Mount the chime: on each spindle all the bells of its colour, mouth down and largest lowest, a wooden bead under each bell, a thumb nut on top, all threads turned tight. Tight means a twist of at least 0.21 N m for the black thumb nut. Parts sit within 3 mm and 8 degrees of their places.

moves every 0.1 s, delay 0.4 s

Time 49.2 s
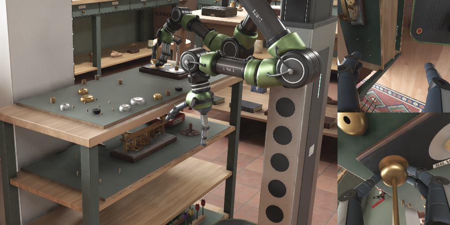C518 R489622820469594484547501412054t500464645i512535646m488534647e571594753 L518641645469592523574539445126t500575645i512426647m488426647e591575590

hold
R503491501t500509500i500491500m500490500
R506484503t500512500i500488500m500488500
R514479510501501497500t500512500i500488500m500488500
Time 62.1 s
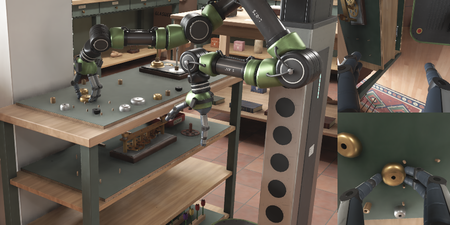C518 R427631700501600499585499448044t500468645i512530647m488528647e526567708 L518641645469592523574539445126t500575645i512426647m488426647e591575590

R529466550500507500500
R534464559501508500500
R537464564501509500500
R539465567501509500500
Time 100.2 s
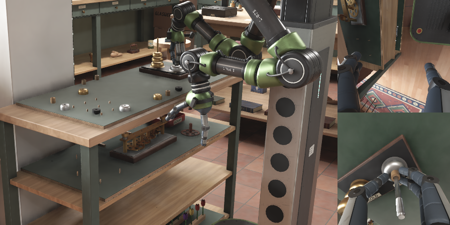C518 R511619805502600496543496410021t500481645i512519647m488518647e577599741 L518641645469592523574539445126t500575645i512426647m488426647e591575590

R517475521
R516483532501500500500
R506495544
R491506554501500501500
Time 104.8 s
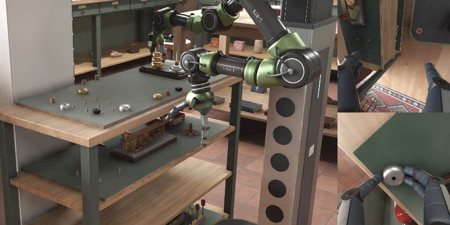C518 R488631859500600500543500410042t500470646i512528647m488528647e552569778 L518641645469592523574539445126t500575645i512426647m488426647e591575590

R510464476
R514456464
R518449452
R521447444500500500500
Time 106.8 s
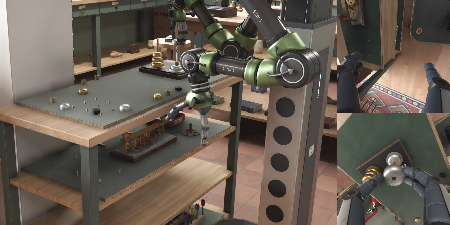C518 R511595804500600500543500410040t500471645i512528647m488528647e570595746 L518641645469592523574539445126t500575645i512426647m488426647e591575590

R500516499499500500500
R500516499
R501514499
R501512499
R501514499
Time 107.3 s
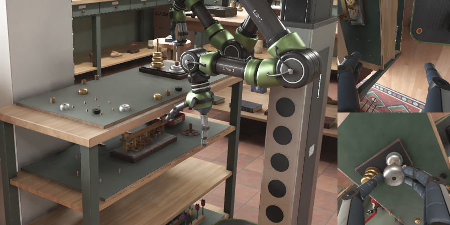C518 R511598804500600500543500410040t500471645i512528647m488528647e571596745 L518641645469592523574539445126t500575645i512426647m488426647e591575590

R501520499
R501527499
R501533499
R500533499
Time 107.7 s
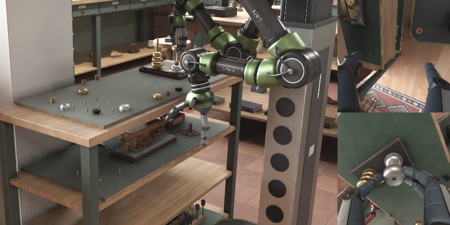C518 R511603804500600500543500410040t500471645i512528647m488528647e573597744 L518641645469592523574539445126t500575645i512426647m488426647e591575590

R501529499
R500520500t500503499i500497499m500497499
R501512499t500501500i500499500m500500501
Rt500499500i500502500m500502500
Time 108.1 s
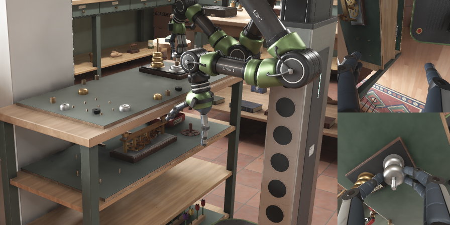C518 R511613804500600499543499410040t500471645i512528647m488528647e577599740 L518641645469592523574539445126t500575645i512426647m488426647e591575590

Rt500497500i500503500m500503500
R500500500t500496500i500504500m500504500
Rt500496500i500504500m500504500
hold
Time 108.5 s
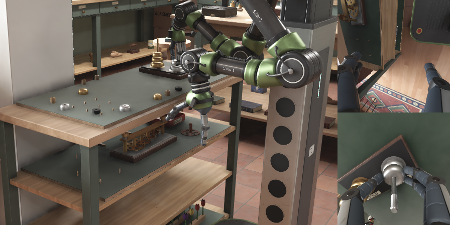C518 R511618804500600500543499410042t500470645i512529647m488529647e579599739 L518641645469592523574539445126t500575645i512426647m488426647e591575590

Rm500502500
R501497499
R501489498
R500480494t500504500i500495500m500495500
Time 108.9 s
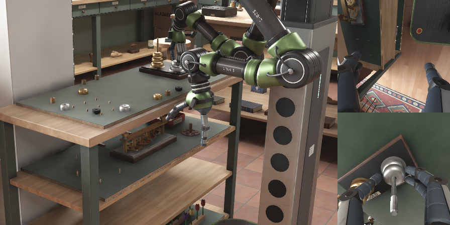C518 R511618804500600500543500410051t500465645i512533647m488533647e579599739 L518641645469592523574539445126t500575645i512426647m488426647e591575590

R498471483t500512500i500488500m500487500
R495468469t500512500i500488500
R492474449t500505500i500496500m500497500
R490485432t500504499i500496499m500496499
R489499420500500500500t500503500i500496500m500496500
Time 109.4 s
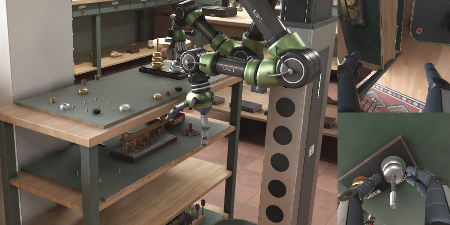C518 R511615803500600500543500410047t500467645i512532647m488531647e578599739 L518641645469592523574539445126t500575645i512426647m488426647e591575590

R488510415t500502499i500497499m500497499
R488518415500500500500t500505499i500496499m500495499
R488523415t500501500i500499500m500499500
R488526416t500503500i500497500m500497500
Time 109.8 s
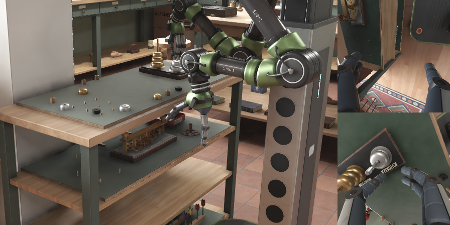C518 R509607786500600500543500410029t500477645i512523647m488523647e579600733 L518641645469592523574539445126t500575645i512426647m488426647e591575590

R488528417t500500501i500500501m500501501
R489527422t500502500i500499500m500498500
R490525429t500499500i500501500m500501500
R492520443t500499500
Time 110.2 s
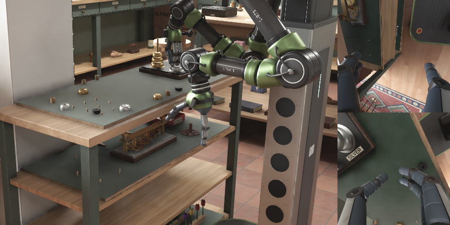C518 R506613758500600501543501410022t500480645i512519646m488519646e586602725 L518641645469592523574539445126t500575645i512426647m488426647e591575590

R494514458
R496507475
hold
R500501496
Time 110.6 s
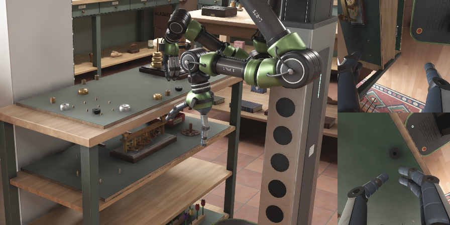C518 R503621733500600501543501410021t500481645i512519646m488518646e588602722 L518641645469592523574539445126t500575645i512426647m488426647e591575590

hold
hold
hold
R500510501
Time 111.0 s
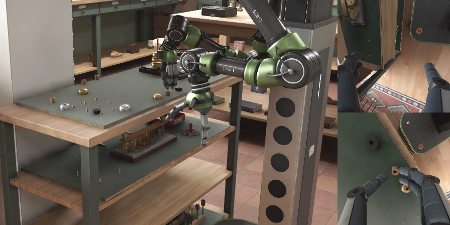C518 R502624725500600501543501410022t500480645i512519646m488519646e587602721 L518641645469592523574539445126t500575645i512426647m488426647e591575590

R501520502
R501522502
R501516501t500503500i500496500m500496500
R501509501t500504500m500495500
R500505500i500496500
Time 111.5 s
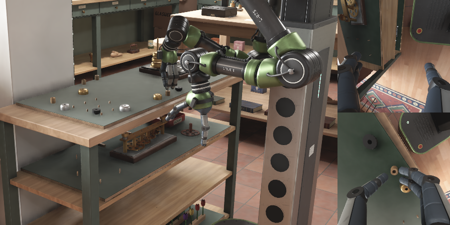C518 R502626725500600500543500410022t500480645i512519646m488519646e589602721 L518641645469592523574539445126t500575645i512426647m488426647e591575590

Rt500504500i500495500m500495500
Rt500504500m500495500
Ri500495500m500495500
R501499501t500499500i500499500m500499500
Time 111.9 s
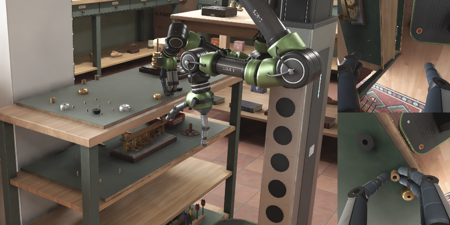C518 R502631725500600500543500410016t500483645i512516646m488516647e590602721 L518641645469592523574539445126t500575645i512426647m488426647e591575590

R501495501t500502499i500498499m500498499
R501491502t500505498i500496498m500497498
R501483506i500497498
R502477515t500505498i500497499m500497499
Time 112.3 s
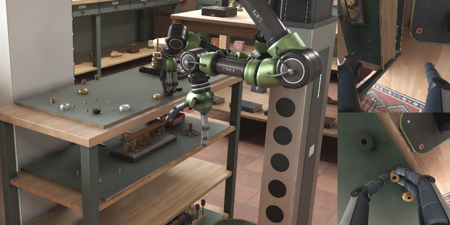C518 R502631725500600500543500410010t500485645i512513647m488512647e590602721 L518641645469592523574539445126t500575645i512426647m488426647e591575590

R505470530
R508464545i500496499
R510461559t500504499
R511459568
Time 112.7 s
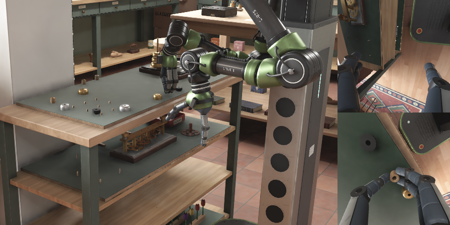C518 R502627727500600500543500410009t500486645i512513646m488511646e589602721 L518641645469592523574539445126t500575645i512426647m488426647e591575590

R512460573
R512462576
R512464577
R513467578
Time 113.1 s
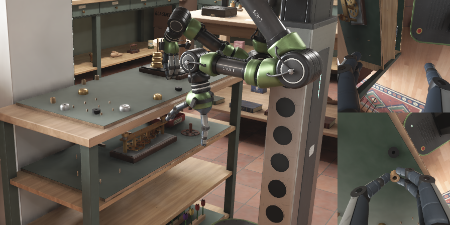C518 R504615744500600500543500410009t500486645i512513646m488511646e586602723 L518641645469592523574539445126t500575645i512426647m488426647e591575591

R513470579
R514473580
R513478576
R512483569
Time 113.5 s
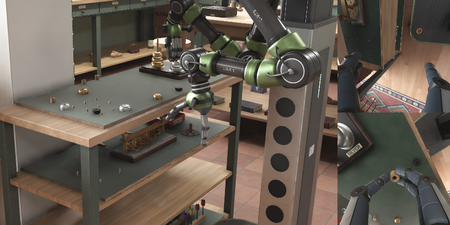C518 R507603769500600499543500410009t500486645i512513646m488511646e578600730 L518641645469592523574539445126t500575645i512426647m488426647e591575591

R510490555
R508495540
R505498524
R502499511
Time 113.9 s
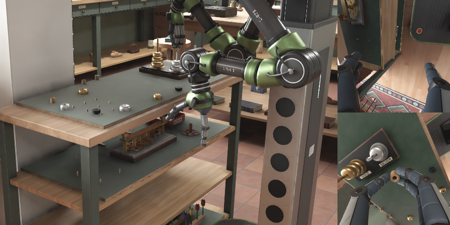C518 R510595794500600499543499410009t500486645i512513646m488511646e571597742 L518641645469592523574539445126t500575645i512426647m488426647e591575591

hold
hold
hold
R501504498500500499500
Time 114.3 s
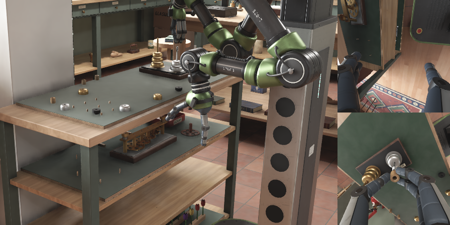C518 R511594805500600500543500410009t500486645i512513646m488511646e569595747 L518641645469592523574539445126t500575645i512426647m488426647e591575590

R501508497499500498500
R500510497
R500509498
R500509499
R501511499
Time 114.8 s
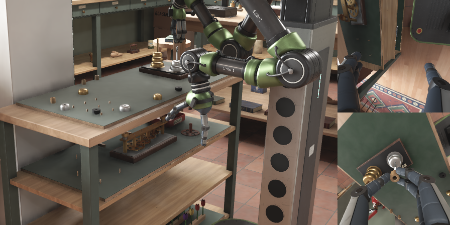C518 R511595805501600500543500410009t500486645i512513646m488511646e569595747 L518641645469592523574539445126t500575645i512426647m488426647e591575590

R501517499
R501524500
R501529500
R501531499
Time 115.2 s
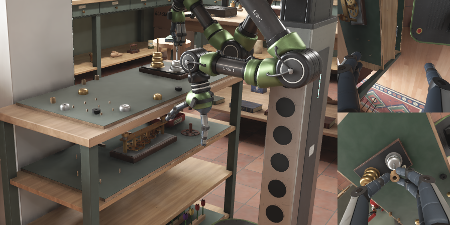C518 R511598804502600499543498410009t500486645i512513646m488511646e570596746 L518641645469592523574539445126t500575645i512426647m488426647e591575590

R501527499
R501522499t500503499i500497499
R500514499t500501500i500499500m500499500
Rt500499500i500501500m500501500
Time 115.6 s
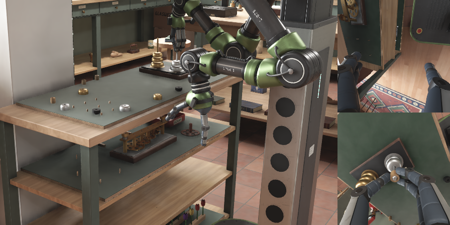C518 R511606804502600499543498410009t500486645i512513646m488511646e574597743 L518641645469592523574539445126t500575645i512426647m488426647e591575590

Rt500498500i500502500m500502500
Rt500497500i500504500m500504500
Rt500496500i500504500m500505500
Ri500504500m500505500
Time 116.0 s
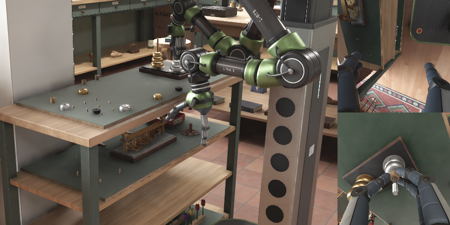C518 R511613804502600499543498410010t500486645i512513647m488512647e576598741 L518641645469592523574539445126t500575645i512426647m488426647e591575590

Rm500504500
Rt500499500
R501496500t500501500i500499500m500499500
R503490501t500501500m500499500
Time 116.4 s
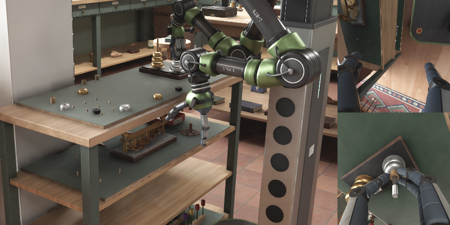C518 R511613804502600499543498410017t500482645i512517647m488516647e576598741 L518641645469592523574539445126t500575645i512426647m488426647e591575590

R507483503
R513478505
R514478505499500500500
R511482503
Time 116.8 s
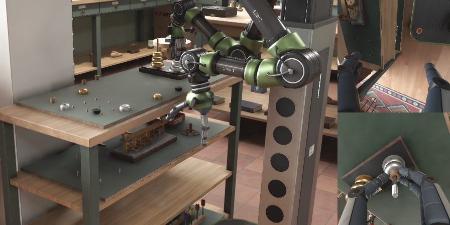C518 R511612804502600499543499410019t500482645i512518647m488518647e576598741 L518641645469592523574539445126t500575645i512426647m488426647e591575590

R502490498
R491498492
R486506490
R487511491
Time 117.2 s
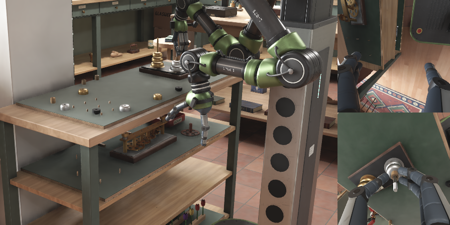C518 R515606806502600499543498410019t500482645i512517647m488518647e575598743 L518641645469592523574539445126t500575645i512426647m488426647e591575590

R492512494
R496508496
hold
hold
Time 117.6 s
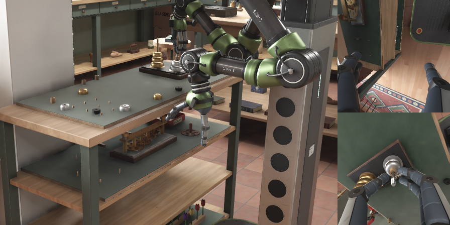C518 R512607803502600498543498410019t500482645i512517647m488518647e574597743 L518641645469592523574539445126t500575645i512426647m488426647e591575590

hold
hold
Rt500497502i500503501m500503501
Rt500487504i500515504m500515504
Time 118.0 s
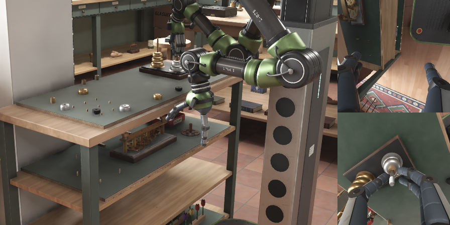C518 R511609802502600498543498410019t500482645i512517647m488518647e575598742 L518641645469592523574539445126t500575645i512426647m488426647e591575590

Rt500467505i500530506m500530506
Rt500456501i500541502m500541502
Rt500463498i500535498m500534498
Rt500476496i500521497
Rt500487496i500517495m500517495
Rt500492497
